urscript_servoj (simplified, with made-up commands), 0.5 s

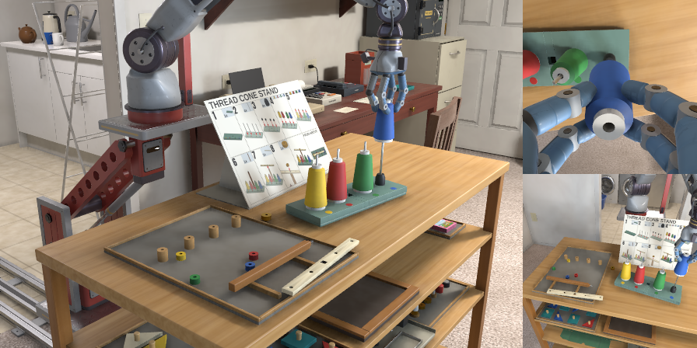R joints -24 44 78 0 59 -56, 814 270 243, 0 0 -100, 17 99 0, 20, tips 18 -18 145, 18 18 145, -18 16 145, -18 -18 145. Torso joints 535. Base. Camera 1521 -1093 564, -61 73 -32, 77 64 0
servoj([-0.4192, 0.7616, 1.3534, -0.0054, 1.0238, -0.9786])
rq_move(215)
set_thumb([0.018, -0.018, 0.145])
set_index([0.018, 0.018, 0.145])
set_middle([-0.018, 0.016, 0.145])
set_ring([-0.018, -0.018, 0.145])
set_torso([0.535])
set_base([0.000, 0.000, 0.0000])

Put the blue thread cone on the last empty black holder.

servoj([-0.4234, 0.8806, 1.4061, -0.0173, 0.8508, -0.9657])
rq_move(246)
set_thumb([0.019, -0.005, 0.140])
set_index([0.018, -0.004, 0.136])
set_middle([-0.018, -0.002, 0.137])
set_ring([-0.018, 0.001, 0.136])
